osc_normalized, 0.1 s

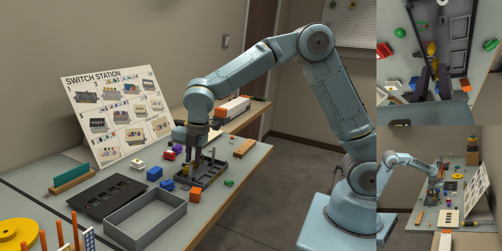R 498 244 54, 0 -1 -100, -100 -8 0, 18. Camera 125 903 437, 49 -80 -34, -84 -54 5

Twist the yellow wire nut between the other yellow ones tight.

[0.006, -0.011, -0.002, 0.004, 0.004, 0.322, 0.49]
